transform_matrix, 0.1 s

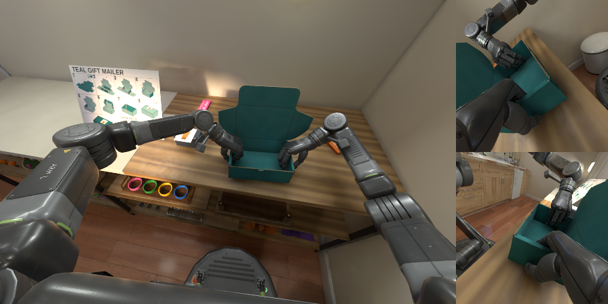R 463 -190 835, -38 15 -91, -1 99 16, 6, tips 14 39 123, 20 59 125, 4 61 124, -12 59 121, -27 63 109. L 487 31 829, -1 -5 -100, 2 100 -5, 6, tips 15 -30 124, 21 -49 125, 4 -51 124, -12 -51 121, -28 -50 110. Base. Head 6 48. Camera 96 8 1365, 63 7 -78, 10 -99 -1
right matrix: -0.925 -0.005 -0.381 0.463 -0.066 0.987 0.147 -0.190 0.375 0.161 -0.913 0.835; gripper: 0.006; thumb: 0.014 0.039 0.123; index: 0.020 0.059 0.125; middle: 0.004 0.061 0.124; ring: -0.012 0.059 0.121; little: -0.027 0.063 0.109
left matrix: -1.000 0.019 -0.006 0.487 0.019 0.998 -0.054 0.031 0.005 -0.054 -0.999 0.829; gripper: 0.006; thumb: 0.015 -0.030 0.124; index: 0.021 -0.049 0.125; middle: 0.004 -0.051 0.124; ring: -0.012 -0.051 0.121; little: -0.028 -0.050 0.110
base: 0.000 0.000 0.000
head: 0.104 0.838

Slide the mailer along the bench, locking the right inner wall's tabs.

right matrix: -0.926 0.016 -0.378 0.484 -0.046 0.987 0.155 -0.177 0.376 0.161 -0.913 0.834; gripper: 0.000; thumb: 0.014 0.042 0.122; index: 0.021 0.053 0.123; middle: 0.004 0.060 0.125; ring: -0.012 0.058 0.121
left matrix: -0.999 0.046 -0.003 0.513 0.046 0.997 -0.054 0.045 0.001 -0.054 -0.999 0.830; gripper: 0.000; thumb: 0.016 -0.038 0.122; index: 0.020 -0.044 0.123; little: -0.027 -0.049 0.109
